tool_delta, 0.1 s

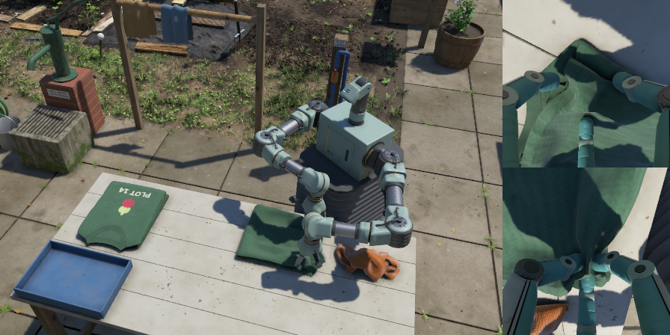R 259 1469 1250, 0 100 0, 71 0 70, 6, tips 0 -10 144, 9 7 144, -10 6 144. L 224 1487 1073, -4 100 8, -71 3 -70, 64, tips 0 40 146, 35 -20 146, -35 -20 146. Base. Camera 1523, 0 68 73, 100 -1 0

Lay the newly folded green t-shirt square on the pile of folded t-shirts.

R500500500500500500523t500526481i469480470m533481470 L503501501500499500499t500500500i500500500m500500500 B500500500
